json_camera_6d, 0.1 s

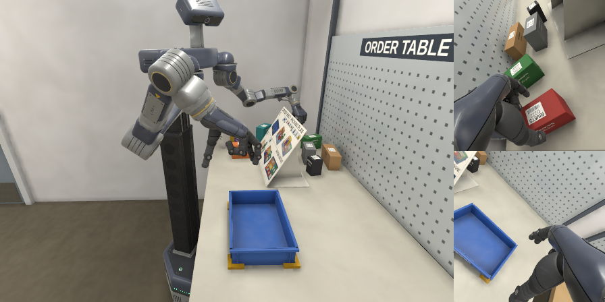R 8 23 576, 2 92 40, 98 -9 16, 96, tips 15 -12 123, 23 106 124, 6 106 125, -10 40 67, -22 39 60. L 450 -158 1562, 2 92 40, -31 -37 88, 47, tips 15 -4 125, 15 -88 126, 6 -44 74, -10 -40 66, -21 -39 60. Base. Camera 1421, -2 -92 -40
{"right": {"position": [0.008, 0.023, 0.576], "rotation": [-0.184, -0.385, 0.904, 0.983, -0.093, 0.160], "gripper": 0.096, "thumb": [0.015, -0.012, 0.123], "index": [0.023, 0.106, 0.124], "middle": [0.006, 0.106, 0.125], "ring": [-0.010, 0.040, 0.067], "little": [-0.022, 0.039, 0.060]}, "left": {"position": [0.450, -0.158, 1.562], "rotation": [-0.951, 0.143, -0.275, -0.309, -0.372, 0.875], "gripper": 0.047, "thumb": [0.015, -0.004, 0.125], "index": [0.015, -0.088, 0.126], "middle": [0.006, -0.044, 0.074], "ring": [-0.010, -0.040, 0.066], "little": [-0.021, -0.039, 0.060]}, "base": [0.000, 0.000, 0.000]}

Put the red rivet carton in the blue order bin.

{"right": {"position": [0.008, 0.023, 0.576], "rotation": [-0.184, -0.385, 0.904, 0.983, -0.092, 0.160], "gripper": 0.096, "thumb": [0.015, -0.012, 0.123], "index": [0.023, 0.106, 0.124], "middle": [0.005, 0.106, 0.125], "ring": [-0.010, 0.040, 0.066], "little": [-0.021, 0.039, 0.060]}, "left": {"position": [0.451, -0.146, 1.568], "rotation": [-0.953, 0.131, -0.273, -0.303, -0.376, 0.876], "gripper": 0.033, "thumb": [0.015, -0.014, 0.125], "index": [0.015, -0.077, 0.126], "middle": [0.006, -0.043, 0.074], "ring": [-0.010, -0.040, 0.066], "little": [-0.021, -0.040, 0.060]}, "base": [0.000, 0.000, 0.000]}
